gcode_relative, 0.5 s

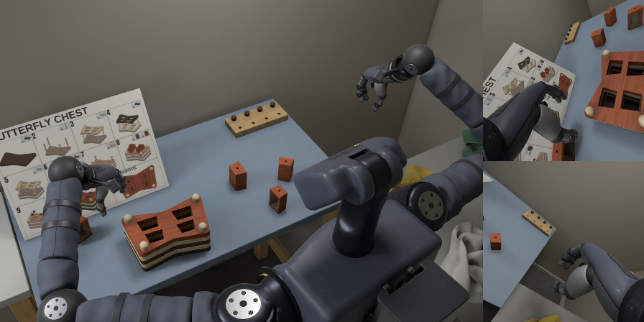R 416 -451 253, 1 0 -100, 100 -9 1, 32, tips 15 23 124, 23 70 126, 6 71 125, -10 40 66, -22 39 60. L 598 259 144, 0 0 -100, -58 81 0, 67, tips 16 -4 124, 24 -86 126, 7 -87 125, -10 -40 66, -22 -39 59. Base. Camera -297 500 1147, 57 -42 -71, -58 -81 1

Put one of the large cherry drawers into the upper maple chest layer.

T2 G91 G1 X42.3 Y80.1 Z-25.2 A0.3 B0.0 C-18.4 S64.7
